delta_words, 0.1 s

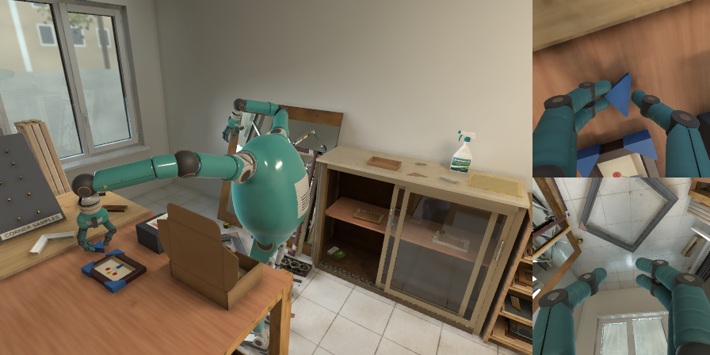R -220 510 1886, -29 93 21, -63 -2 -78, 35, tips 0 -27 146, 12 26 147, -12 26 147. L -555 612 880, -9 99 15, 81 -2 58, 25, tips 0 21 145, 12 -20 147, -12 -22 147. Base. Camera 637, 1 38 93, 100 -2 0

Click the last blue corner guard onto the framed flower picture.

R close 1t500500500i500500500m500500500 L right 0 close 7t500496501i500505500m500504500 B500500500
